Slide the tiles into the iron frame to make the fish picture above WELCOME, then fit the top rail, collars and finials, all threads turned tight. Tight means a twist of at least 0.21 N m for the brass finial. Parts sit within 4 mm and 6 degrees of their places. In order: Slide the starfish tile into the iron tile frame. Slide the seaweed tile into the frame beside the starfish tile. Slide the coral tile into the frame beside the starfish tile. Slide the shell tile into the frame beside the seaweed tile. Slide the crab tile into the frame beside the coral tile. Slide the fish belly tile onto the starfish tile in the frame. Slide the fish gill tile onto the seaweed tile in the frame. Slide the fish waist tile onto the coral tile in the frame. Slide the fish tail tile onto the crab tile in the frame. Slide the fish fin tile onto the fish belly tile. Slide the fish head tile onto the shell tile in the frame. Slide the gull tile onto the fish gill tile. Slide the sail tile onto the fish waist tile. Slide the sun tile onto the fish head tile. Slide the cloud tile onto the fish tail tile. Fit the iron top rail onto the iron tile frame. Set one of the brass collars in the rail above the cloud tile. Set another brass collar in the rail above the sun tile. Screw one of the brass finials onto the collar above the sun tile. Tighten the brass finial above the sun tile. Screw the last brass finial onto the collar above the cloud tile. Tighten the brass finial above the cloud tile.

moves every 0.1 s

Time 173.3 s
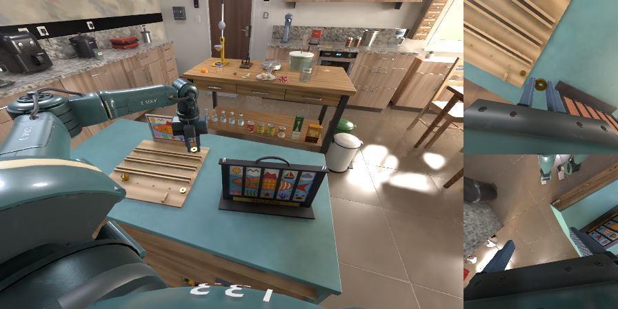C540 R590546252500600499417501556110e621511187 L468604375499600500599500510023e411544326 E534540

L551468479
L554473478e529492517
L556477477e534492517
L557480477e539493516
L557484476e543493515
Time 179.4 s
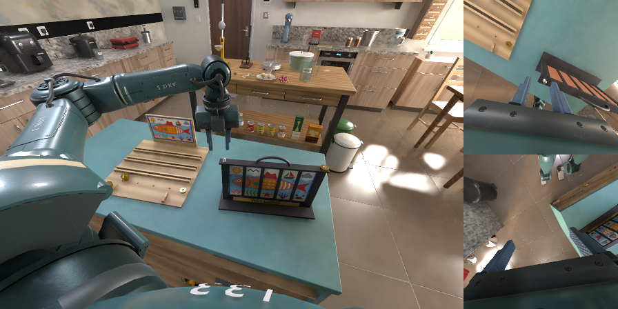C540 R590545252500600499417500556110e621511187 L486588356500600500600500507039e419540331 E534540

L441529508
L445534508
L449540507500501500500
L455546507
L461552506
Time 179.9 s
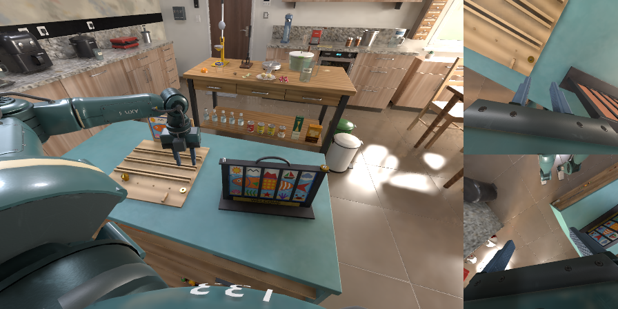C540 R590545252500600499417500556110e621511187 L459610360500600499600500506039e400543317 E534540

L471556504
L480557503
L489549502
L495537501501501501500
L499519500
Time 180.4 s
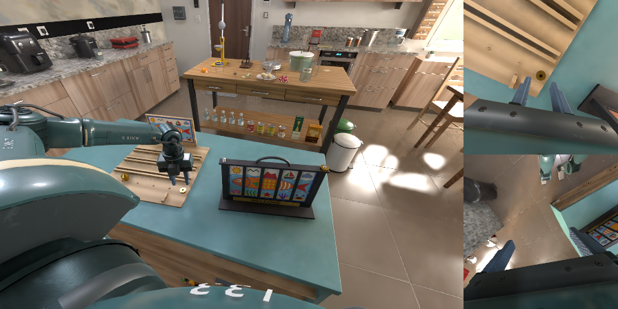C540 R590545252500600499417500556110e621511187 L451635361499600500600501505039e400547317 E534540

L500506499500500500500
hold
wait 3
L500499501
hold
hold
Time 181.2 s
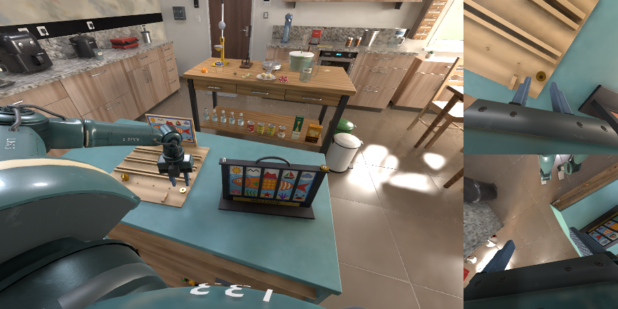C540 R590545252500600499417500556110e621511187 L451635361499600500600501506039e400547317 E534540

hold
L500512500
L500523500501500500500
L500525499
L500519499500500500461e507503506
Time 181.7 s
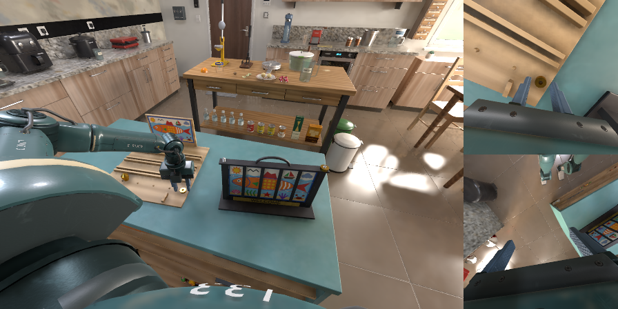C540 R590545252500600499417501556110e621511187 L451643361499600500600501506039e402549319 E534540

L500511500
hold
hold
hold
hold
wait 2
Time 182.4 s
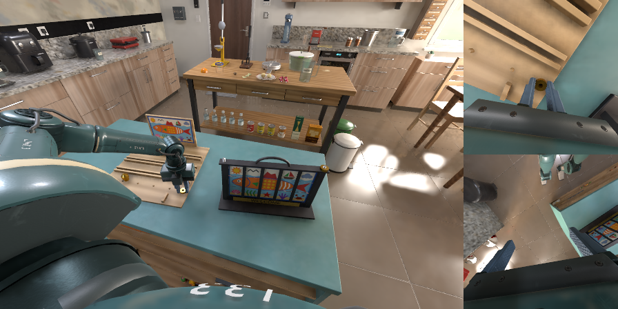C540 R590546252500600499417500556110e621511187 L451645361499600500600501506022e403550320 E534540

L500497500
L500485500
L501470500
L505456497
L511447495
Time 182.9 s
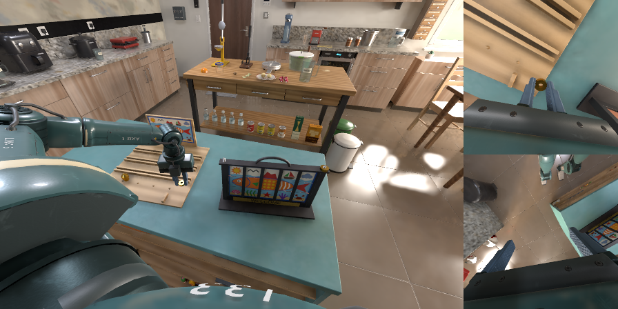C540 R590546252500600499417501556110e621511187 L453630360499600500600500506022e400547317 E534540

L521445491
L529447488
L536450484
L540455482
L544459481
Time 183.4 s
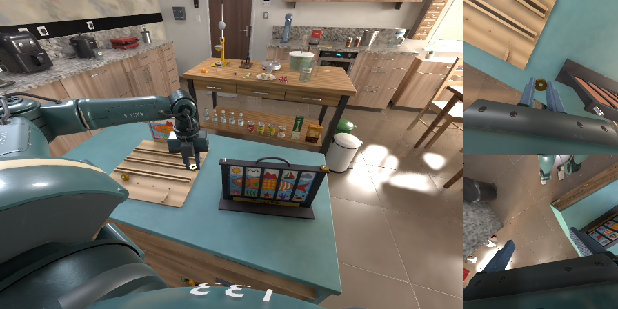C540 R590546252500600499417501556110e621511187 L470604353499600500600501505022e402544319 E534540

L547462480499500499500e526494523
L550467479e533492525
L549473479
L541485482
L529496488
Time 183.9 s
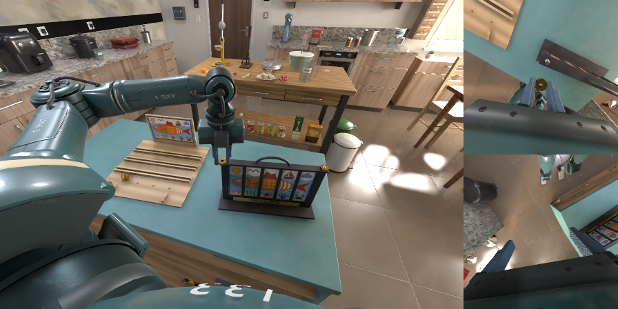C540 R590546252500600499417501556110e620511187 L494590343499600500600501505022e418541331 E534540

L515501494
hold
hold
hold
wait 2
L500501500
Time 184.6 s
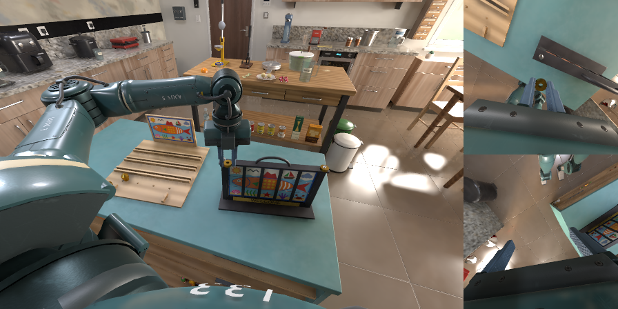C540 R590546252500600499417500556110e620511187 L496590342500600500600500506022e422541333 E534540

hold
hold
hold
L497501511
L493502523501500500500
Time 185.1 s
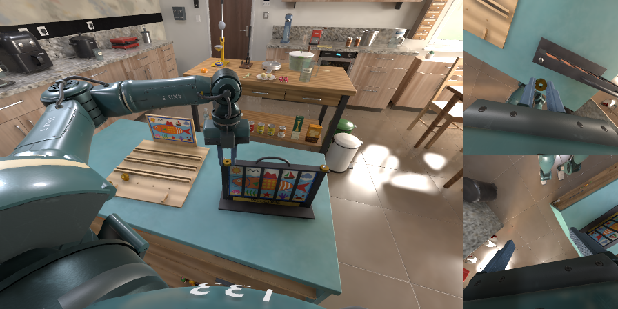C540 R590546252500600499417500556110e620511187 L495591345500600500600500505022e422541333 E534540

L492504527
L493506524
L496507514
L498506505
L500505501
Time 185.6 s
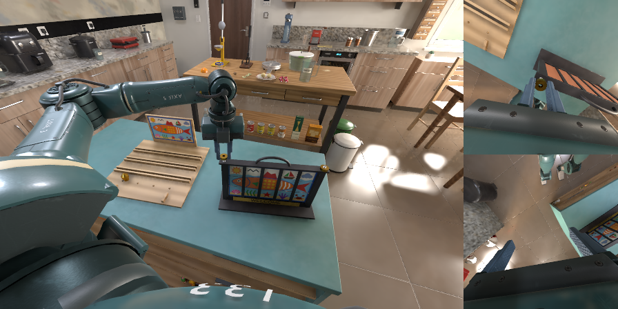C540 R590546252500600499417500556110e620511187 L493594353500600501600500506022e421542332 E534540

L500505500
L500505500
L500505500
hold
hold
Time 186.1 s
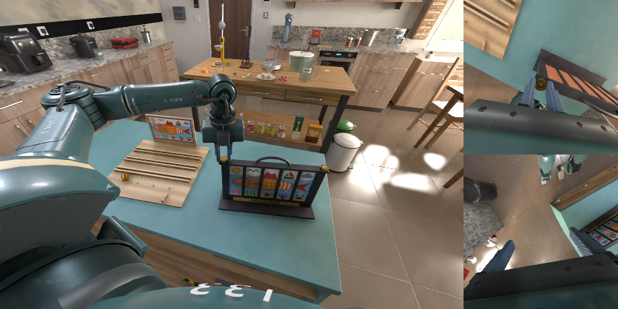C540 R590546252500600499417500556110e621511187 L493596353500600501600500506022e421543332 E534540

hold
L500503500
L500506500
L500506500
L500504500500500500518
hold
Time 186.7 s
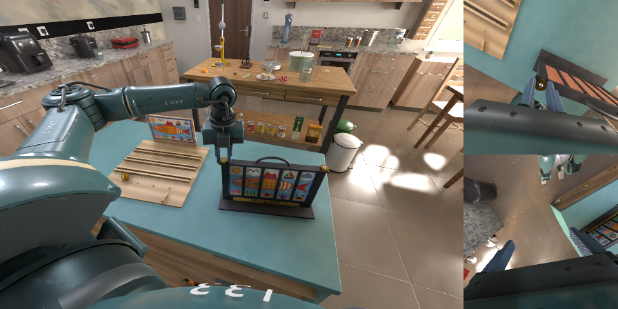C540 R590546252500600499417500556110e621511187 L493598353500600501600500505023e421543332 E534540

hold
hold
L503501501500500500505
L501490501500498500500
L494479501500495500500
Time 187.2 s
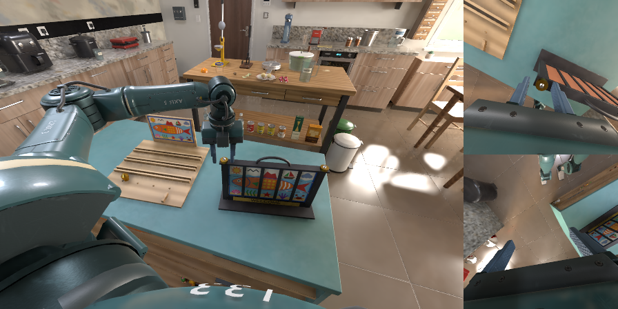C540 R590546252500600499417500556110e620511187 L493596353500600500600500506044e420543332 E534540

L473481502500487500500
L452492505500480500500
L440501507500478500500
L438506507500479500500
L438509506500480500500
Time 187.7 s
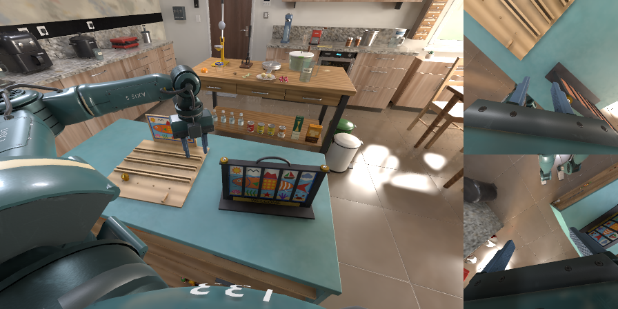C540 R590545252500600499417500556110e621511187 L472592355500600500594500534044e403541320 E534540

L438511506500481500500
L438512507500482500500
L438513507500482501500
L439515506500482501500e480498470
L439516506500482500500e483500472
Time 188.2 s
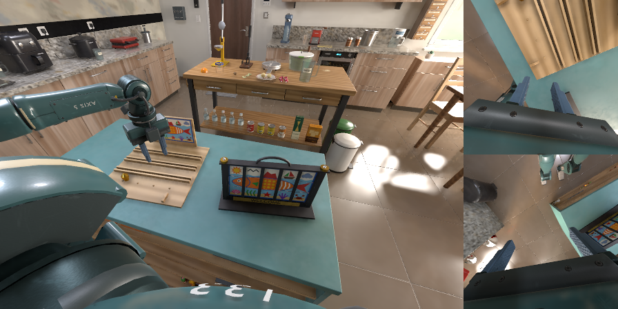C540 R590545252500600499417500556110e621511187 L439598359500600500576500565044e388540301 E534540

L440517507500483500500e486500476
L440519507500483500500
L441521506500483500500
L442523506500482501500
L444526506501482501500
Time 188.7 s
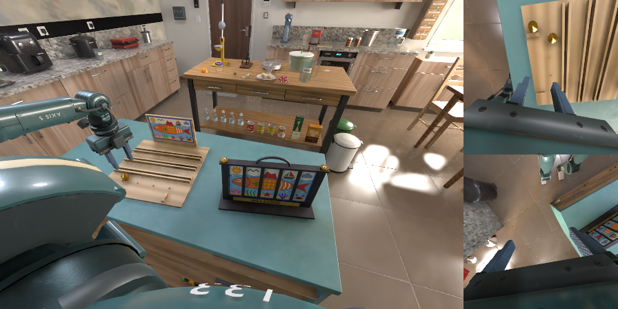C540 R590545252500600499417500556110e620511187 L407608362500600500551500586044e383539292 E534540

L445529506501483500500
L449533506500483500500
L456536505500484501500
L471535504500489501500
L485529503501495500500
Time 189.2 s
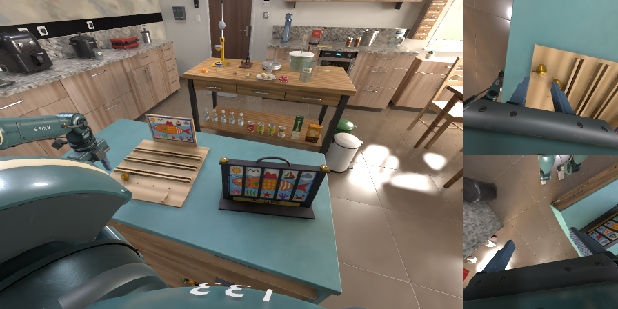C540 R590545252500600499417500556110e621511187 L379627365500600500522500598044e386540298 E534540

L495516501
hold
L501500500500500501500
hold
hold
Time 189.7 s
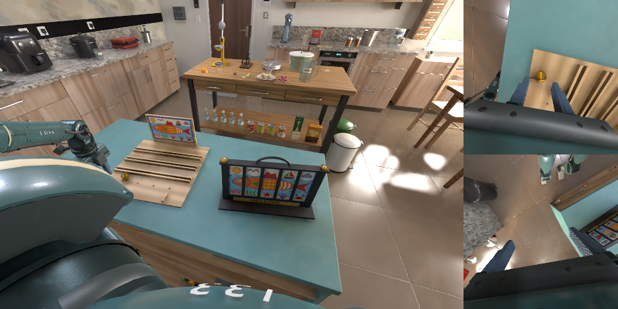C540 R590545252500600499417500556110e620511187 L378631365499600501520500598044e387541300 E534540

hold
L500500500
L500505500
L500514500
L501520500
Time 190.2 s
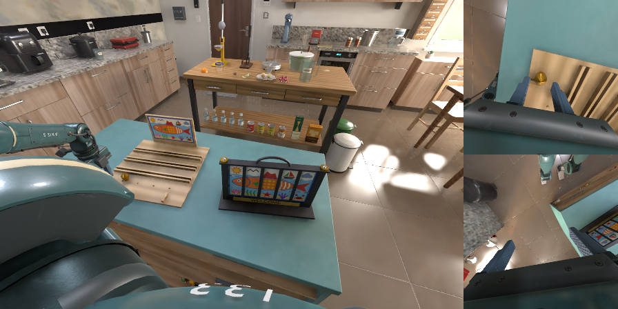C540 R590545252500600499417500556110e620511187 L378635365499600501520500598044e387541301 E534540

L501520500500500499500
L500517500
L500515500
L500511500499500500460
L500505500500500500460
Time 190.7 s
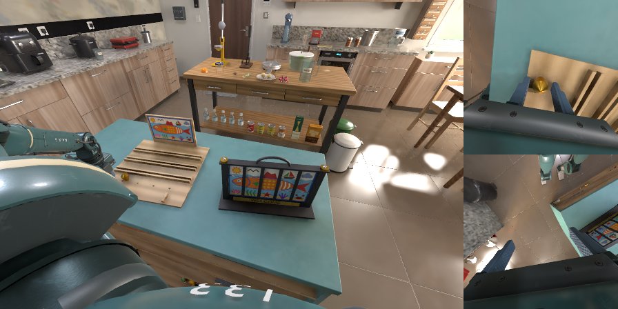C540 R590545252500600499417500556110e620511187 L378643365500600500520500598044e391543306 E534540

L500501500500500500460
hold
hold
hold
L500500500500500500463
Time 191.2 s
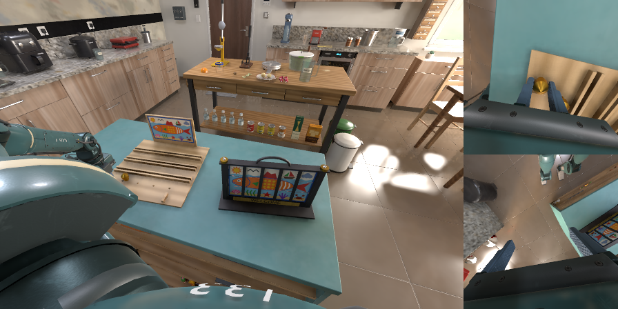C540 R590545252500600499417500556110e620511187 L378643365500600500520500598029e391543306 E534540

hold
hold
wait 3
L500491500
L500477499
L506463499e485493477
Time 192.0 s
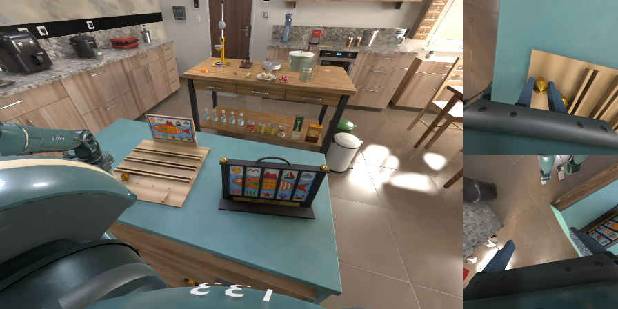C540 R590545252500600499417501556110e621511187 L378639365500600500520500598027e389542303 E534540

L517454498e483494473
L530451497e487496475
L542456496e492496482
L551463495e496498490
L555468494
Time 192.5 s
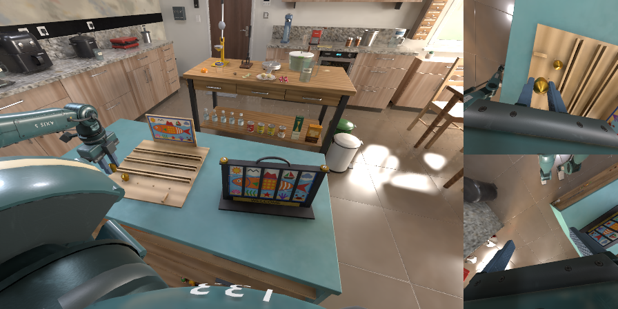C540 R590546252500600499417501556110e621511187 L395616364500600500520500598027e383540292 E534540

L558471494
L559474494
L561477494
L561479494
L561480494
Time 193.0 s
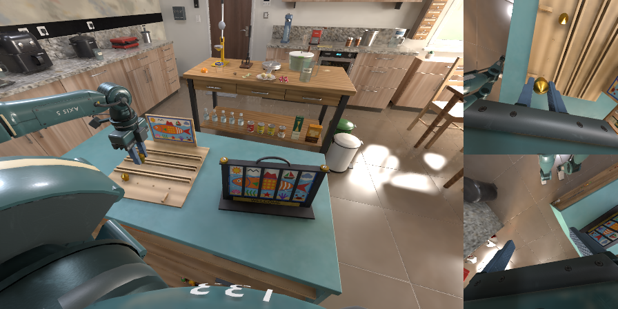C540 R590546252500600499417501556110e621511187 L427602360500600500520500598027e386540298 E534540

L562481494
L563482494
L562484494
L562485494
Re500500500 L563486494e536498537
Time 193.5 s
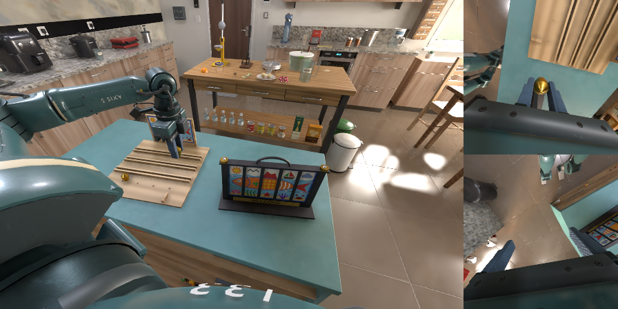C540 R590546252500600499417501556110e621511187 L457594357500600500520500598027e398541315 E534540

L564486494
L563487494
L563491494
L562493494
L555497494
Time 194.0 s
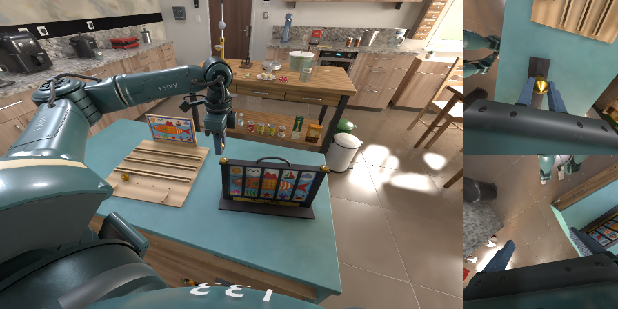C540 R590546252500600499417501556110e621511187 L494587354500600500520501598027e422540333 E534540

L543502495
L526505497
hold
L501501500
hold
